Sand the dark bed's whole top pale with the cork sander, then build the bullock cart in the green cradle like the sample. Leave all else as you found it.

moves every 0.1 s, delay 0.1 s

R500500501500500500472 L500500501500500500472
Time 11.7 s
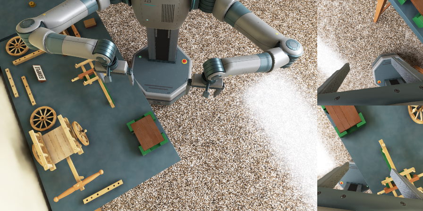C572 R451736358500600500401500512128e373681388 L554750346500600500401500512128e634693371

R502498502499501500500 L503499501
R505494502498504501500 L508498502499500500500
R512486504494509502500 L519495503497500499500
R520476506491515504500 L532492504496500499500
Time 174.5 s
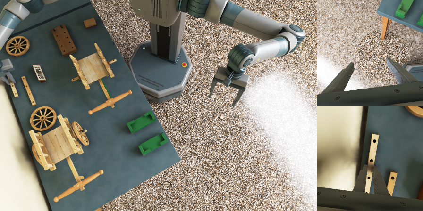C572 R284783379482598490586521547017e342706457 L574732331498595470410511542100e644697391

R507478501
R516470501
R530461501
R545454501
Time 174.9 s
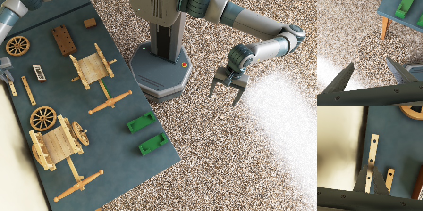C572 R286776379481598490586521547017e341703459 L574732331498595470410511542100e644697391

R557452503
R567454503
R573458503
R577461503
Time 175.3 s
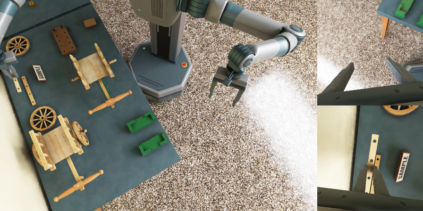C572 R303762379481598489586522547017e338696467 L574732331498595470410511542100e644697391

R579464503
R580467504
R582470503
R583472503
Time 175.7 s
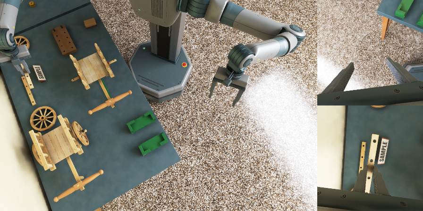C572 R326751380481598489586522547017e338691471 L574732331498595470410511542100e644697391

R584474503e505484486
R584476503e507482481
R584478503
R585481503
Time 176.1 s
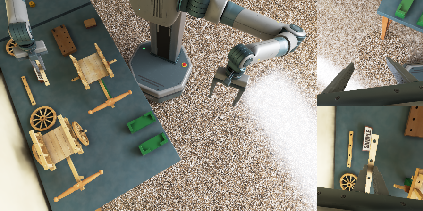C572 R351743380481598489586522547017e339687469 L574732331498595470410511542100e644697391

R585482503
R584485503
R578488503
R569492503e518485464
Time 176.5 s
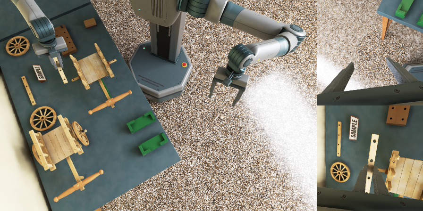C572 R377738381481598490586522547017e342682460 L574732331498595470410511542100e644697392

R553497502
R538500502
R522502502
hold
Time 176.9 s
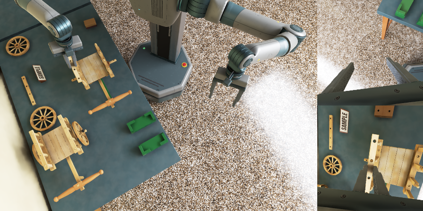C572 R393737381481598490586521547017e347678450 L574732331498595470410511542100e644697392

hold
hold
hold
R500500501501500498500
R500500501502500495500
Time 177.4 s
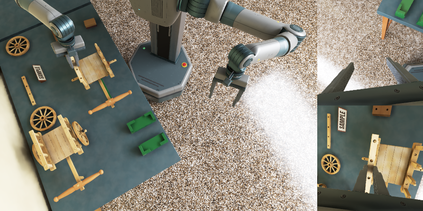C572 R395737381482598490586521547017e348678448 L574732331498595470410511542100e644697392

R500501501505500489500
R500502501508500485500
R499502501508500485500
R499501501506500488500
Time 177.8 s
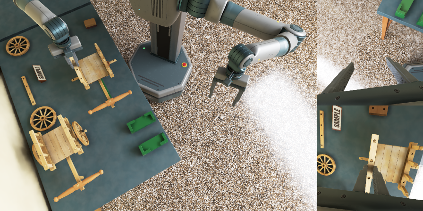C572 R395737381490599494587512548017e347680449 L574732331498595470410511542100e644697392

R500500501504500493500
hold
hold
hold
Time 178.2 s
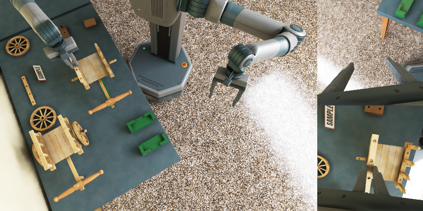C572 R395738381501600500588499548017e346682450 L574732331498595470410511542100e644697392

hold
hold
hold
hold
R499500502
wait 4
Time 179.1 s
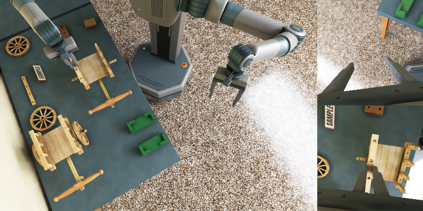C572 R394738381501600500588499548017e346682450 L574732331498595470410511542100e644697392

R500504501
R500508501
R500511501
R500512501
R500512501
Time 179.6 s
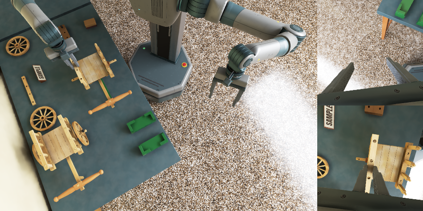C572 R394739381500600500588499548017e346683450 L574732331498595470410511542100e644697392

R500512501
R500513501
R500515501
R499515501
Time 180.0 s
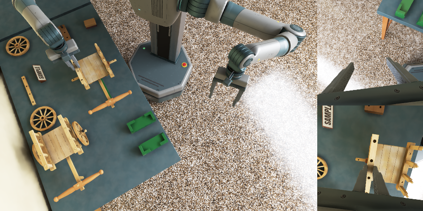C572 R394742381500600500588500548017e346684450 L574732331498595470410511542100e644697392

R499513501
hold
hold
R499506501
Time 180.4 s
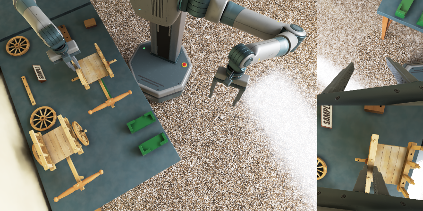C572 R394744381500600500588500548017e346685450 L574732331498595470410511542100e644697392

R499502501500500500500
R499501502
hold
hold
hold
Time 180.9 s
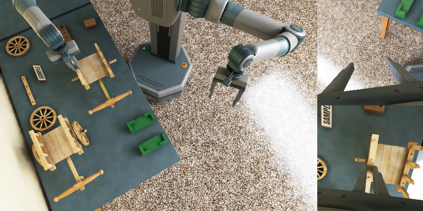C572 R394744381500600500588500548017e346685450 L574732331498595470410511542100e644697391

R500500501
hold
hold
hold
R500500501500500500529
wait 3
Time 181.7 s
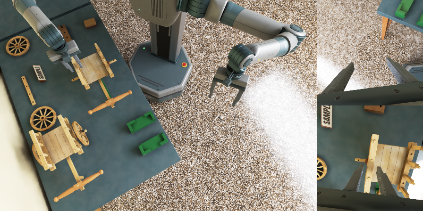C572 R394744381500600500588500548046e346685450 L574732331498595470410511542100e644697392

R500498501
R500492501
R499486502
R498480502
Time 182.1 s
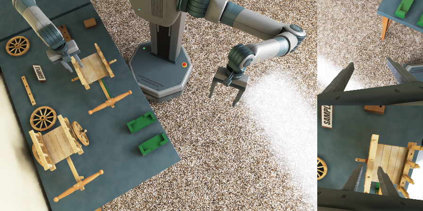C572 R394743381500600500588500548046e346685450 L574732331498595470410511542100e644697392

R493479505
R483482510
R469490519
R452499527
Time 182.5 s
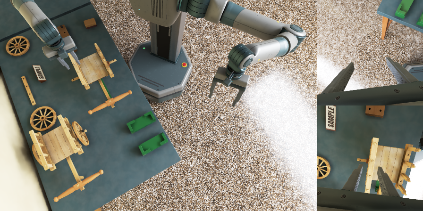C572 R393737382500600500588500548046e345682452 L574732331498595470410511542100e644697392

R439507535500499500500
R430514540501498501500e480513559
R426519543504495503500e483513557
R425522545508490505500e488511547
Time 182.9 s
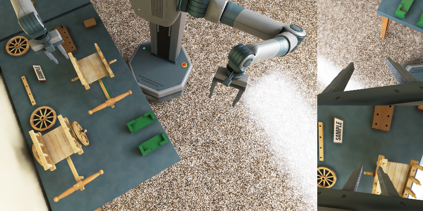C572 R374739392500600500587500549046e340685466 L574732331498595470410511542100e644697392

R424524545511484508500
R423525546514479511500
R422526546515476513500
R421526546516475515500
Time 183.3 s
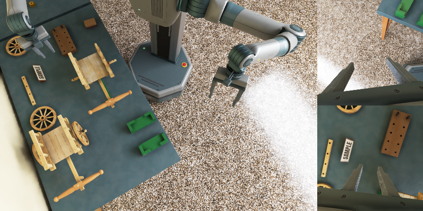C572 R351746405492599510578500562046e336689479 L574732331498595470410511542100e644697392

R421526545515474517500
R421526544514474518500e497510531
R420526543513474519500e498508533
R420526542512474520500
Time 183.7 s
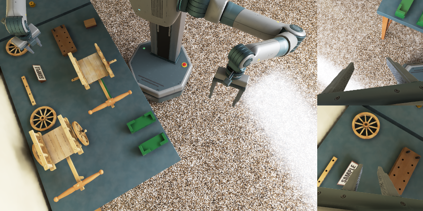C572 R327754419472594520559500581046e335693488 L574732331498595470410511542100e644697392

R420525541511474521500
R421525539509474521500
R423524537508474521500
R429522533506476520500
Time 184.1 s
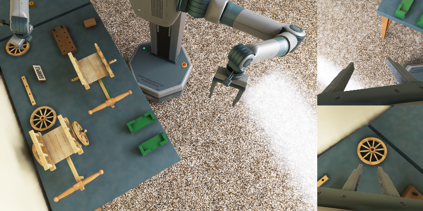C572 R302762431448583519536500593046e335696500 L574732331498595470410511542100e644697391

R440518528504479517500
R456513521502485513500
R471508514501490508500
R484504507
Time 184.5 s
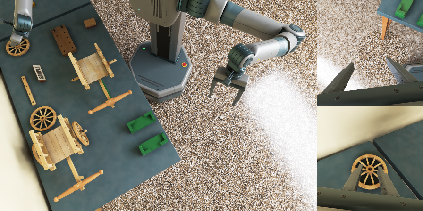C572 R286767439433573512517500599046e336700514 L574732331498595470410511542100e644697391

hold
hold
hold
R500500501
hold
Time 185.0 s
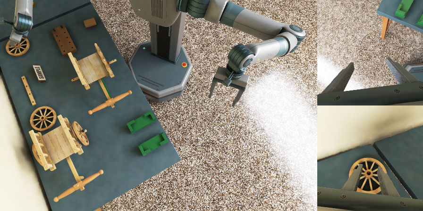C572 R282769441430571509513500599046e337701517 L574732331498595470410511542100e644697391

R500502501
R499506501
R498512501
R496520501
R494525501
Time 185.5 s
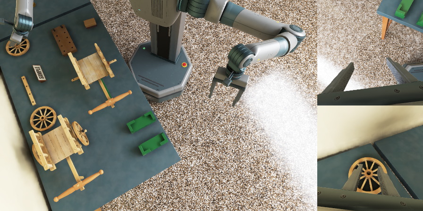C572 R281771441430571509513500599046e337701517 L574732331498595470410511542100e644697391

R494524501
R496518501e499501495
R498510501e499498497
hold
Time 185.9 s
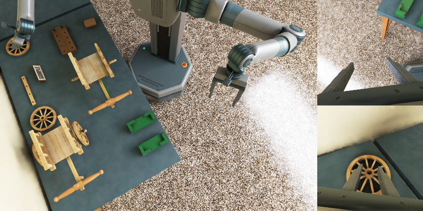C572 R279777441430571509513500599046e337703515 L574732331498595470410511542100e644697391

hold
hold
hold
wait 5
R501500500500500501460
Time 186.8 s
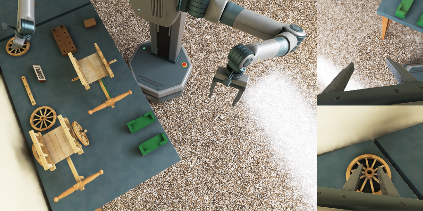C572 R279778441430571509512500599046e336702514 L574732331498595470410511542100e644697391

R501500500500500501460
R501500500500500500466
hold
R501498501
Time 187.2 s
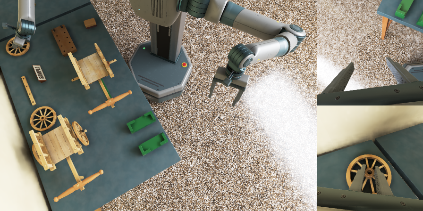C572 R279778441430570509513500599028e336702514 L574732331498595470410511542100e644697391

R501492501
R501484500
R504474498499500500500
R510465492498498497500
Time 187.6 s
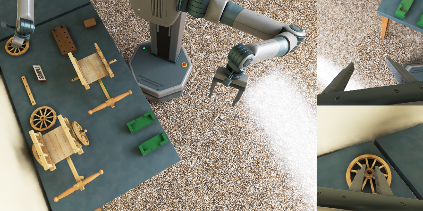C572 R279775441430571509513500599028e336702515 L574732331498595470410511542100e644697391

R520457483497495493500
R532452472494491486500
R546454461492486479500
R557460452490481473500
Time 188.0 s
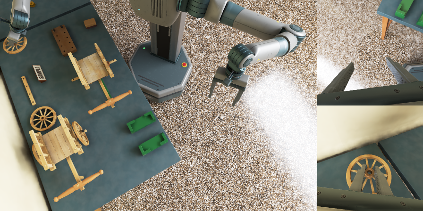C572 R284765436434575504509502600028e337699517 L574732331498595470410511542100e644697391

R566469445490478469500
R571477441491477466500e497487481
R574486440492477465500e496487472
R576492439494477464500
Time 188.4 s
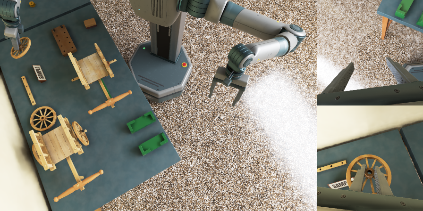C572 R305754419464592484488513598028e337696515 L574732331498595470410511542100e644697391

R578498440495477464500
R578502441497477464500
R578507443499477464500
R577511444500478464500
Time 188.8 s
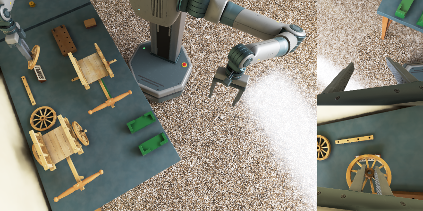C572 R327753401505597476472525593028e335693503 L574732331498595470410511542100e644697391

R576515446502478464500e504513425
R574517448504478464500e509520415
R572520450505478465500e516526408
R569522453506479466500e524534405
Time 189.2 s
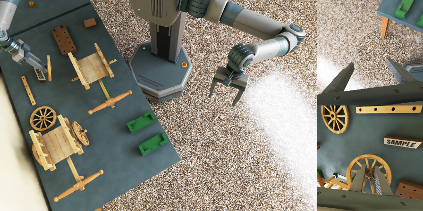C572 R350758384545588485462534586028e336696481 L574732331498595470410511542100e644697391

R562523458507481470500e531536407
R552521466507484475500e534534417
R538517475505488482500e531527436
R525512484503493489500
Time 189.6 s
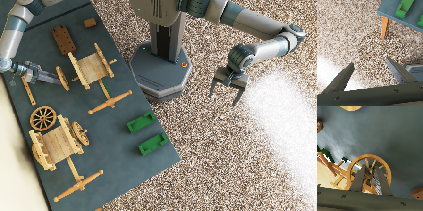C572 R368765371572570503457541581028e343706453 L574732331498595470410511542100e644697392

hold
R506503497
hold
hold
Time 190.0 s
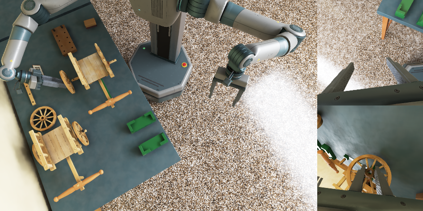C572 R373767368576564507457543579028e349711443 L574732331498595470410511542100e644697392

hold
hold
R504501503
R508502505
R511502506
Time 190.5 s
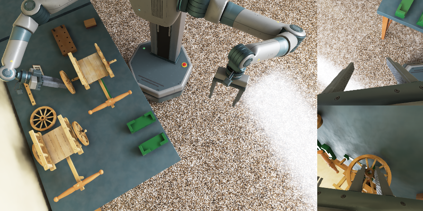C572 R373767368576564507457543579028e349711443 L574732331498595470410511542100e644697392

R512501507
R514501508500500499500
R516500510
R520500511
